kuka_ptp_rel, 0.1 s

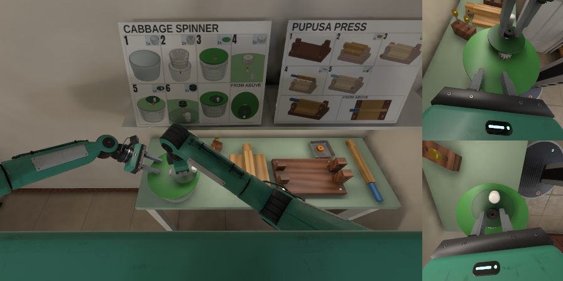R joints 30 -5 -56 88 22 -107 137, 468 111 1033, 2 0 -100, -97 -22 -2, 32. L joints 46 57 -82 93 120 -43 -87, 496 223 1004, -1 -75 -66, -100 1 0, 40. Torso joints 923. Base. Head 0 54. Camera 126 3 1703, 58 0 -81, 0 -100 0

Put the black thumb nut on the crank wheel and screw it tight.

R: PTP_REL {A1 2.31, A2 1.31, A3 -2.91, A4 -0.01, A5 3.43, A6 1.36, A7 -9.88}
